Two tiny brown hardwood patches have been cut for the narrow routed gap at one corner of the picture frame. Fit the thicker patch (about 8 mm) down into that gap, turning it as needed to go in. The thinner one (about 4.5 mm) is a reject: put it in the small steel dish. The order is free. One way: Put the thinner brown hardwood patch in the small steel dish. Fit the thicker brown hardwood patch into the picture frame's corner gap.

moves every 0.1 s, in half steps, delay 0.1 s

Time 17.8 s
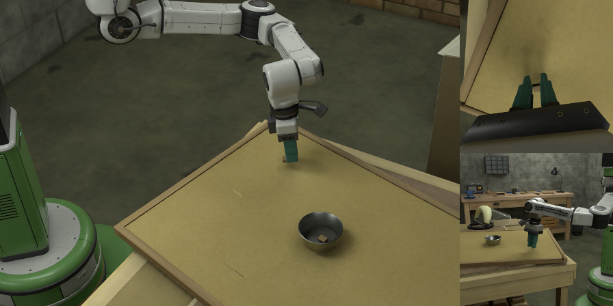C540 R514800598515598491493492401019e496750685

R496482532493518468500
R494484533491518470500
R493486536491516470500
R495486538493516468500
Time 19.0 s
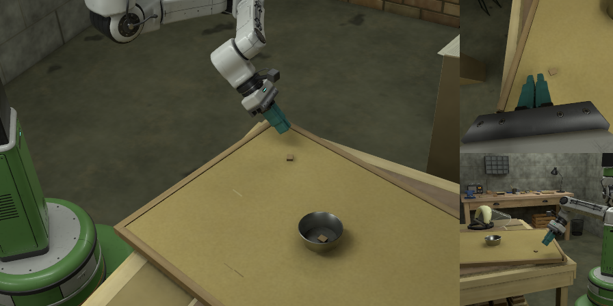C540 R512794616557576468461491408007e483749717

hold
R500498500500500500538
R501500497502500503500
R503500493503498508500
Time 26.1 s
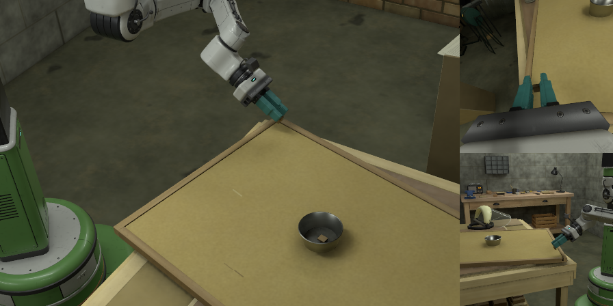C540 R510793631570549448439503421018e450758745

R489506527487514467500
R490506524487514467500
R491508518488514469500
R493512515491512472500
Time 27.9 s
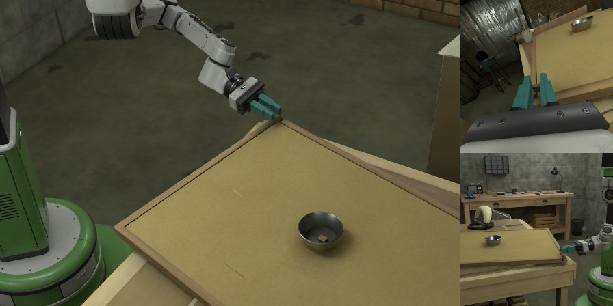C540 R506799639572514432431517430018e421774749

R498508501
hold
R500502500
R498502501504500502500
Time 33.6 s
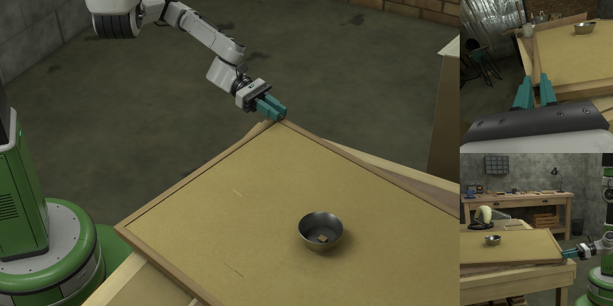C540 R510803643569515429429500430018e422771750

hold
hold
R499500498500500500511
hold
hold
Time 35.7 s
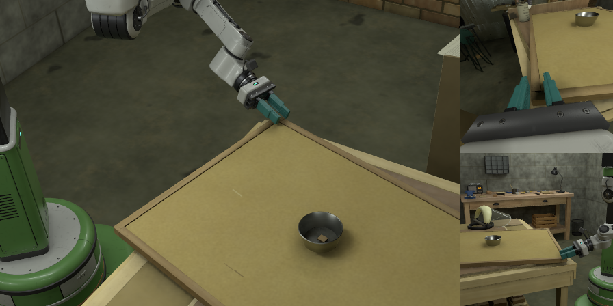C540 R511803641564534431429491430029e438753752

R498488501503500501500e494500502
Re483524500
Re479536498
Re479538495
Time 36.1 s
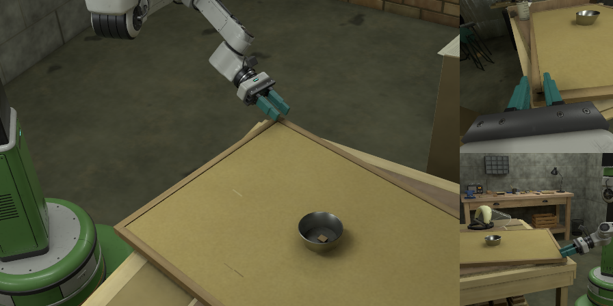C540 R511801641564535432429492430029e436756752

Re478538496
Re477538494
Re475540493
R498490501503500501531e479530495
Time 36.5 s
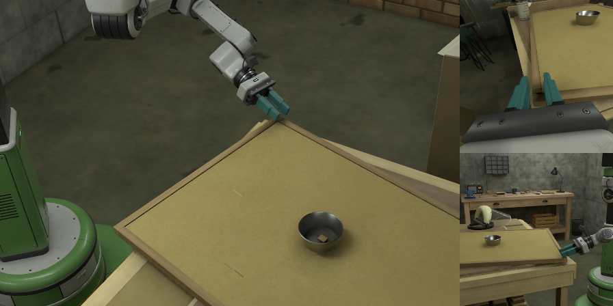C540 R511801641564535432429492430029e430764751

R493466507511502505500e496488505
R487444514518502509500
R484436519524502513500
R482442520525500512500e528410512
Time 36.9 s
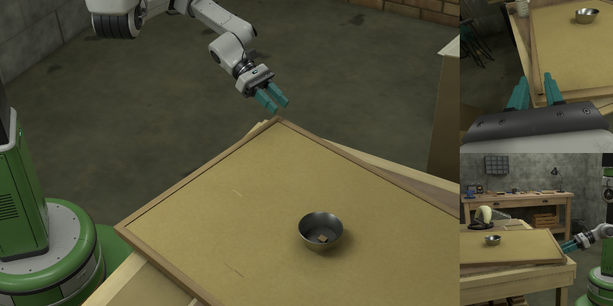C540 R509793643561544435429495430041e432755754

R485458513518500509500e516442509
R491474508511500505500e507472503
Re503488501
R498496501
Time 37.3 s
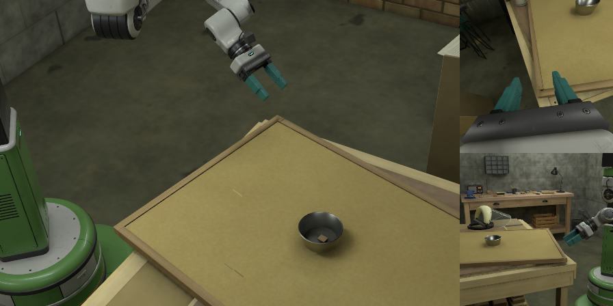C540 R506785646558555441429500430060e435746755

R500500500500500500500
hold
hold
hold
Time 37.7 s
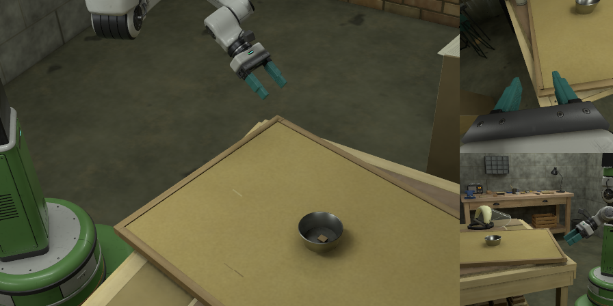C540 R506785646558556441429500430060e435746755

hold
hold
hold
hold
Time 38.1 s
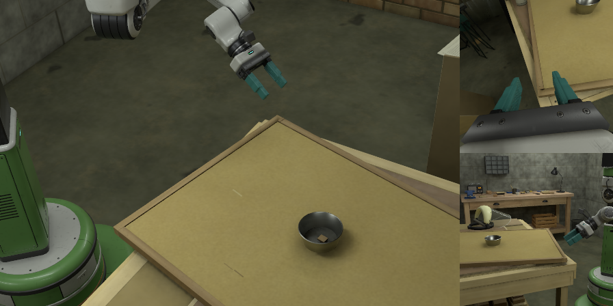C540 R506785646558556441429500430060e435746755

done
